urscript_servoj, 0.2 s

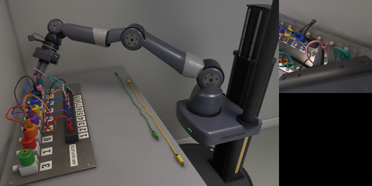R joints 26 70 11 36 81 -64, 775 -202 110, 50 40 -77, 62 -78 0, 11. Torso joints 354. Base. Camera 625 751 498, -27 -84 -48, -95 31 0
servoj([0.4512, 1.2219, 0.1985, 0.6273, 1.4122, -1.1253])
rq_move(230)
set_torso([0.354])
set_base([0.000, 0.000, 0.0000])

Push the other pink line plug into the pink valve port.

servoj([0.4511, 1.2196, 0.2237, 0.6294, 1.3937, -1.1392])
rq_move(255)
